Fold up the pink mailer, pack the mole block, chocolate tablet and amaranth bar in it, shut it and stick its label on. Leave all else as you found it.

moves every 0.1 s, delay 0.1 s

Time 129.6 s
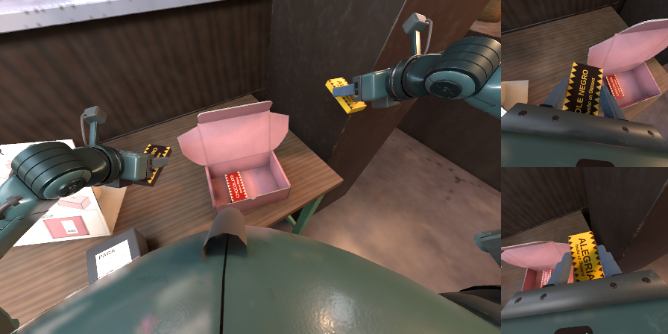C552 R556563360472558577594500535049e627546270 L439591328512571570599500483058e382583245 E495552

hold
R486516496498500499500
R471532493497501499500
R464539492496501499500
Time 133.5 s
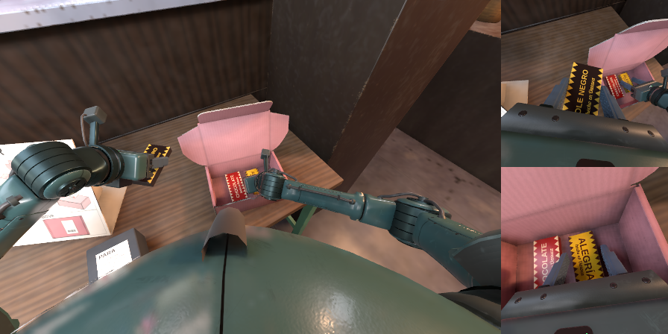C552 R503645354481574564596500528059e581592288 L439591329512571570599500483058e382583245 E495552

hold
R500498500 L503502501500499500500
R500488501 L518512505499495500500
R500476501 L534522509499491500500
R501462501e507487510 L544527511499488500500
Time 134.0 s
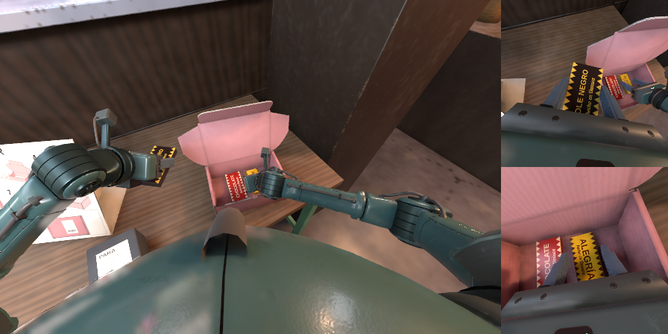C552 R503640354481574564596500528059e582591289 L446596331507571570599500490058e390590250 E495552

R502454498e509484512 L545528511499488500500
R509454490 L545528510499488500500
R519464481498501500500 L545528510499488500500
R534478478497501499500 L545527511499488500500
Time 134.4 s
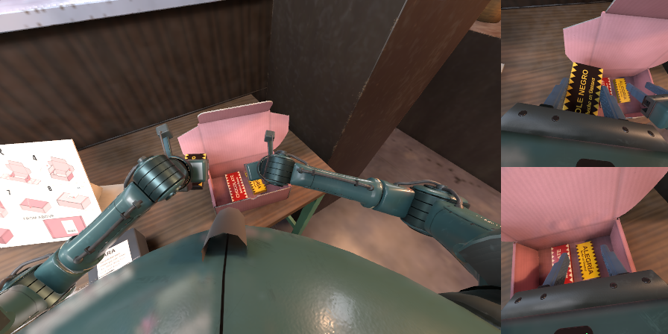C552 R507622349481575564596500528059e589585291 L465608335494573569600500508058e413602260 E495552

R546489479496501499500 L545528511499489499500
R552495480496500499500 L544528511499489499500e549506513
R553495481496500499500 L541527510499489500500e546503512
R553495481496501498500 L528518507499492500500
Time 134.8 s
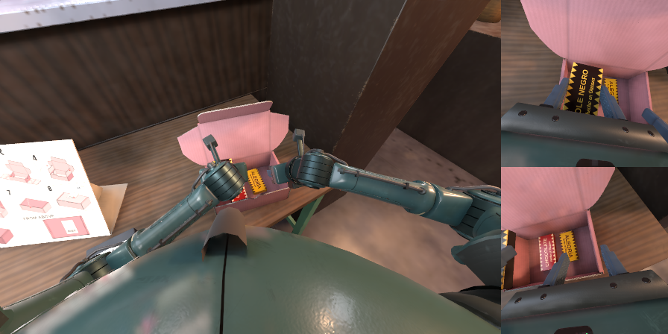C552 R527618341482578560596500528059e607577282 L483620340483574565597500525058e434605265 E495552

R551495481495501498500e540465473 L514509503
R541495484
R529496489497500499500
R515499494
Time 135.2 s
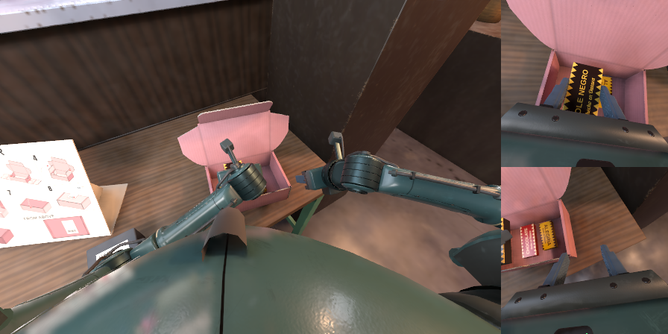C552 R544616334484582556596500527059e621565272 L487622341482574565596500528058e438605266 E495552

hold
hold
hold
R499483503502493500485 L497509512
R498465507503485499500 L494520522500499500500
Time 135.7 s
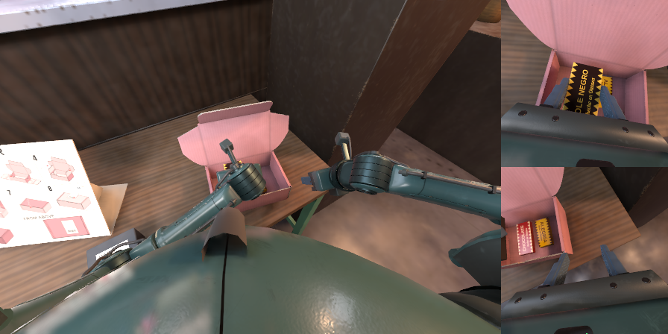C552 R546616333484582555596500528059e622562271 L487622341482574564596500527058e437605266 E495552

R498456509503482498500 L495529520
R497457510503482498500 L498533510
R496457512503481499500 L499534503
R495459514503481499500 L500530500
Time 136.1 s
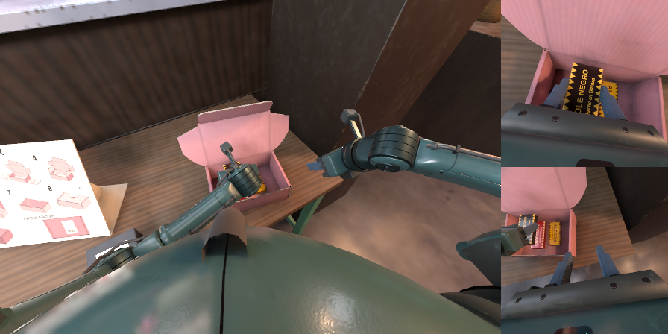C552 R545598337472580553585495552044e625553271 L485635348481574564596500529058e438605266 E495552

R495461517503481499500 L500523499
R493465520503481498500 L501516499500501500511
R491474525503482498500 L500508499
R489483531504482499500
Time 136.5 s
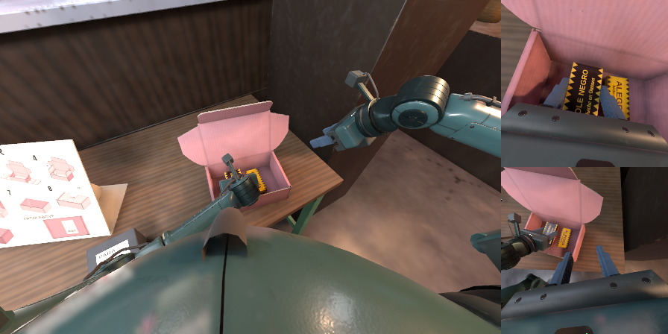C552 R542582344460579547568491573044e623551276 L485644348481574564596500528066e438606264 E495552

R488492535504481499500
R487497537504481498500 L500499500e498499503
R486501537503481498500 L500489500e498498505
R486501537503481498500 L500477500e498497506
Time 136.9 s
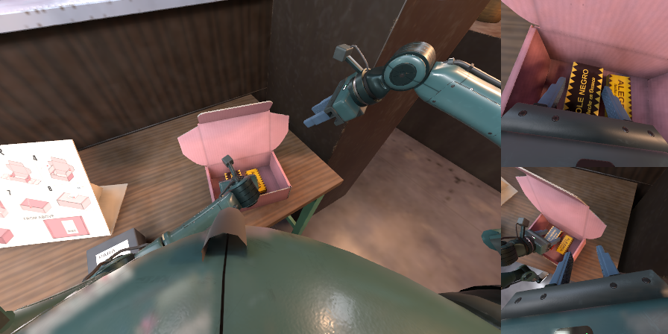C552 R537579359450578538545486588044e615554288 L485643348481574564596500528069e437606265 E495552

R488502537504482498500 L501463498e499497507
R488503537504482498500 L501453495500500500475e499496508
R488507536504482498500 L498454490500503501500e493497506
R488510533504482497500 L492461486500508502500
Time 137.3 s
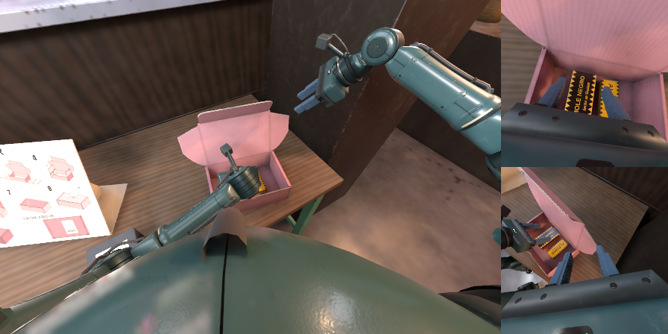C552 R531580375443577527519481596044e601556301 L485627346482574565596500527061e436604267 E495552

R490515528503484497500 L484467487499513503500
R492515521503487498500 L478470491499517504500
R497510512502493499500 L475473493500518504500
L475473493500518504500
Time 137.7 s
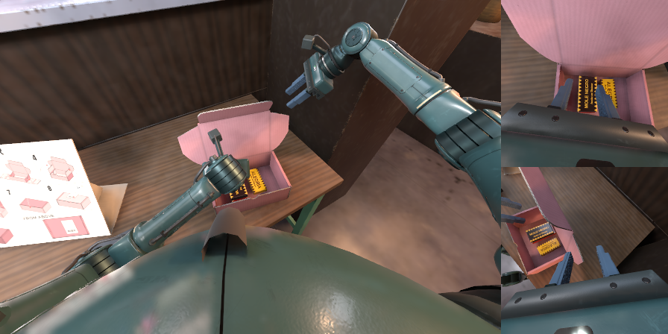C552 R527585385440578517497477597044e589556308 L478613341492574567600505507044e423602267 E495552

R501500500 L476473493500518504500
R501501500500500500500 L476472493500519504500
R500501500 L476473494500519504500
L476473494499518504500
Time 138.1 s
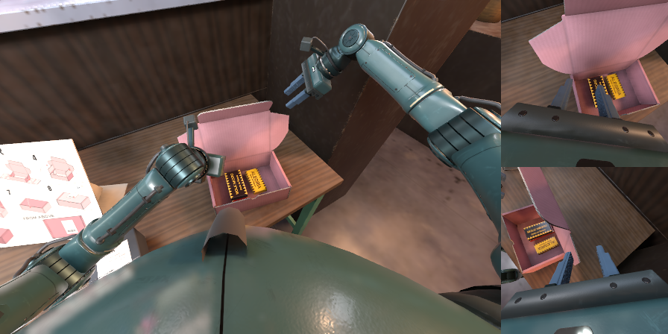C552 R527585386440578517497477597044e589556309 L468601338506573568597510480044e407596266 E495552

L477474495499518504500e463475498
L477475499500519504500e465473497
L478480506500519504500
L480484514499518504500
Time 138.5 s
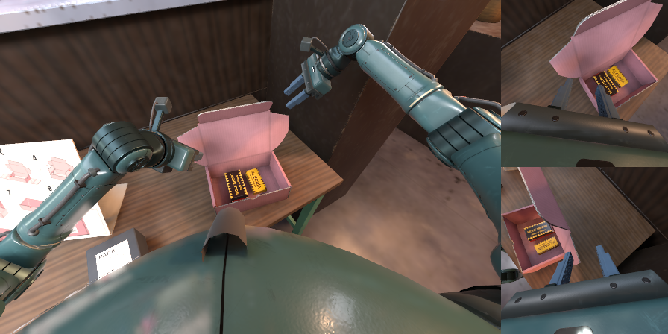C552 R527585386440578517497477597044e589556308 L458591337520574564588516454044e392586264 E495552

L484490523499518504500
L488496529500518503500
L489500532500518503500
L490500533500519504500
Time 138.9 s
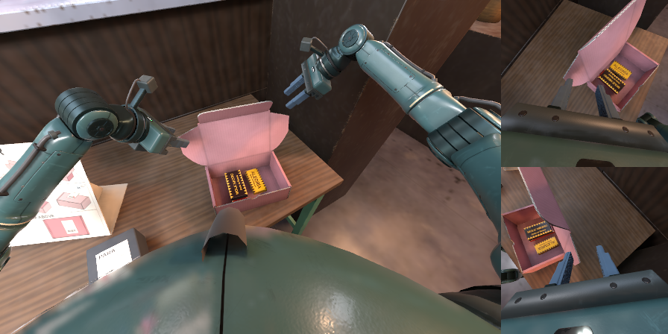C552 R527585386440578517497477597044e589556308 L452587347532576557572520433044e389579268 E495552

L490500534500519504500
L491501532500517504500
L494501520500511503500
hold
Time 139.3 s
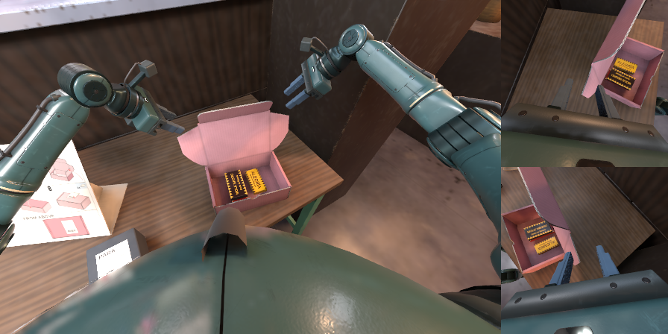C552 R527585386440578517497477597044e589556308 L448587361541578547551523417044e391574276 E495552

hold
hold
hold
hold
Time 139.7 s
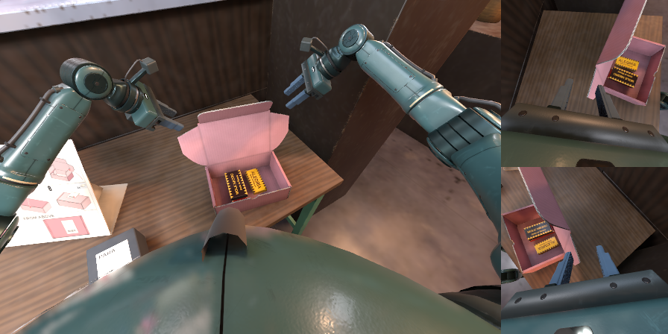C552 R527585386440578517497477597044e589556308 L448587361541578546550523416044e391574276 E495552

R499511497 L501511498
R498523494500499500497 L502523496500499500497
R498528493e504511494 L503527495
R498525494500499500497e503509495 L503525495
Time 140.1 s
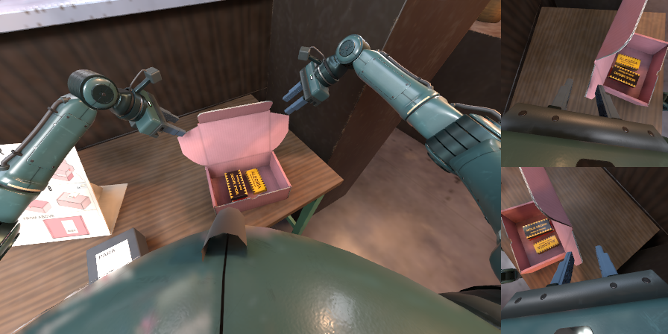C552 R527593384440578516496477597041e590559307 L449594360541578547550523417041e391577273 E495552

R499522494e503509495 L503523495500500500497
R500520493500500500497e505509493 L504520494
R504511485 L506510486500500500497
R507502475500500500497 L508502475
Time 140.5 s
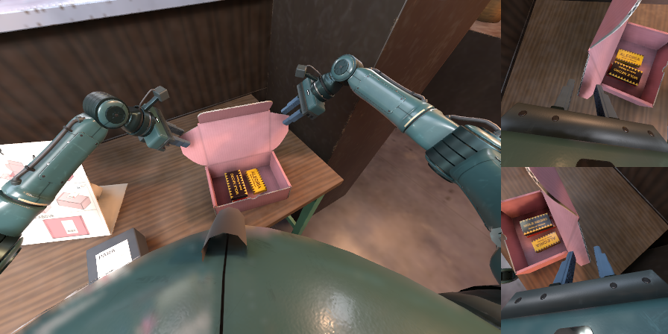C552 R527601380440578516496477597035e593563304 L450602356541578547550523417035e391580269 E495552

R509499469 L510500470500500500497
R508502470500501500497 L510503470500499500500
R506504475500505501500 L509505475501495499497
R504504480500508503497 L508505480501492498500
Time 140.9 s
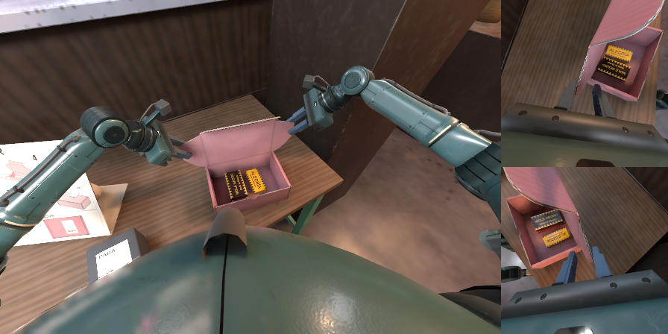C552 R530601368440578518499476597030e604564295 L454603345539578549553524419029e388582262 E495552

R502503486500510503500 L507503487502490497497
R500502491500510503497 L505501493502490497500
R500502494500509503500 L504501496502490497497
R500502495500509503497 L503502497501490498500
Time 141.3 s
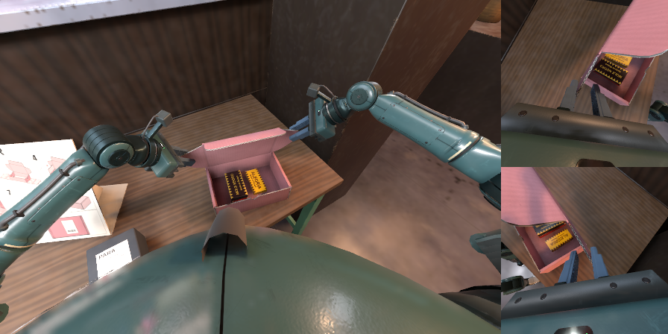C552 R530602364440575527514476596024e610565289 L456604341535575556565524428024e388586257 E495552

R500501495500510503500 L504502496501490498497
R499501495500510503497 L504501496502491498500
R499501495500510503500 L504502496502491498497
R499502495500510503497 L504502497502490497500
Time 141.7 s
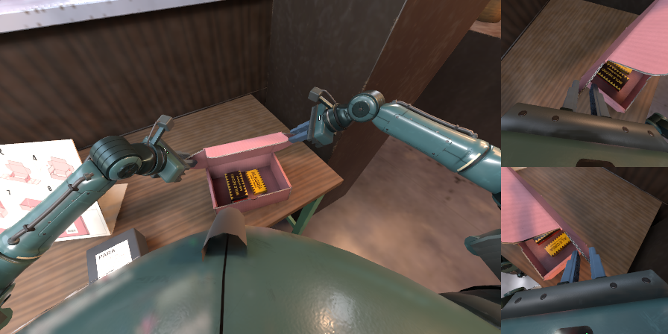C552 R530603362441573536529477593018e612565286 L458604339529573563575523438018e391589255 E495552

R498502495500509503500 L504502496502490497497
R498502495500509503497 L504501497502490498500
R497501495500510503500 L505501497501490498497
R497501495500510504497e504499495 L505502497501491497500
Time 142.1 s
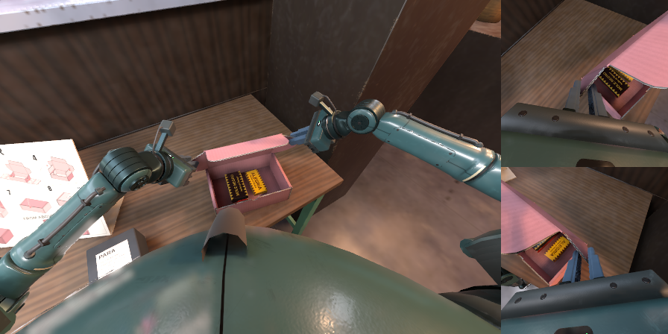C552 R530603360444570544543478588014e614566283 L459605338521570568584522451014e395594253 E495552

R497501495500509504500e503501495 L505502497502491497497
R497501496500509503497e501504495 L505502497502490497500
R497501495500510503500e500506495 L505502498502490497497
R497502495500510504500 L506502498502490497500
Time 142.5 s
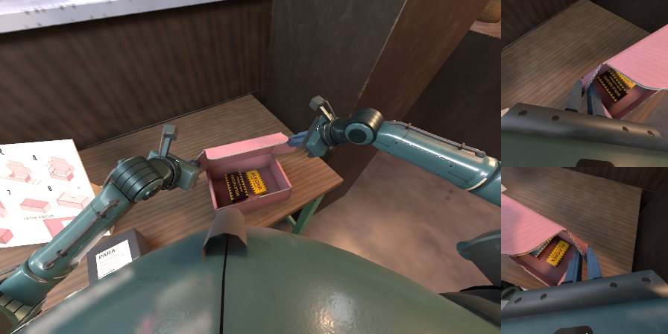C552 R529604358448568552556480581010e615567280 L461606337514567572591519464010e400598252 E495552

R496502495500509504497 L505502498502490497497
R496502495500509503500 L506502498502491497500
R496503496500510503500 L505503498502491497500
R496503495499510504500 L505503498502490497500
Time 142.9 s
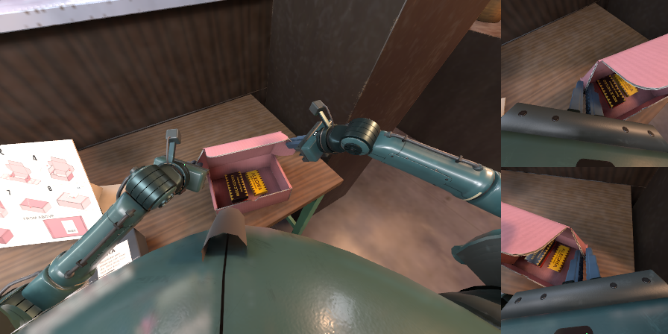C552 R528604356453565560567483572007e615571278 L462606336507565576596516477006e406602250 E495552

R495503495499510504500 L505503498501490497500
R495503496499510504500 L505503499501490497500
R495503496500510504500 L506503498502490497500
R496504496500510503497 L505503499502490497497
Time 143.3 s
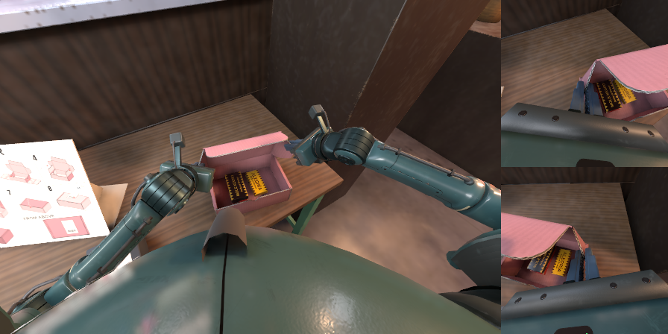C552 R527605355458562566578487562006e613575277 L464606335498562578599512492005e414606249 E495552

R495503496499509503500 L506503499501491497500
R497503498499510503500 L504503499501490497500
R498503498499510503500 L504503499502490497500
R497503498500510503500 L504503499502490497500
